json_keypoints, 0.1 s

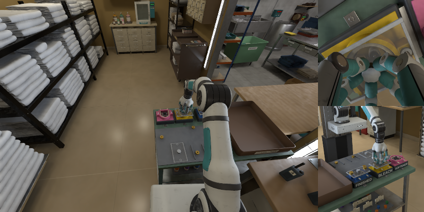R 720 -37 941, 1 1 -100, 98 19 1, 21, tips 0 -18 146, 17 -5 147, 11 15 146, -11 16 146, -17 -6 146. Base. Camera 26 185 1673, 72 -2 -70, -2 -100 0
{"arm": {"points": [719.3, -38.5, 1061.0, 700.1, -40.8, 940.8, 740.1, -33.0, 941.2], "thumb": [0.0, -17.5, 146.3], "index": [17.0, -5.2, 146.6], "middle": [10.8, 15.3, 146.1], "ring": [-11.0, 15.5, 146.3], "little": [-17.4, -5.6, 146.3]}, "base": [0.0, 0.0, 0.000]}

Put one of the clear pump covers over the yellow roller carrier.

{"arm": {"points": [719.3, -38.4, 1061.0, 698.3, -41.1, 940.8, 741.9, -32.6, 941.2], "thumb": [0.0, -18.6, 146.4], "index": [18.9, -5.5, 147.1], "middle": [11.9, 17.0, 146.5], "ring": [-11.8, 17.6, 146.6], "little": [-18.5, -5.6, 146.3]}, "base": [0.1, 0.1, 0.000]}
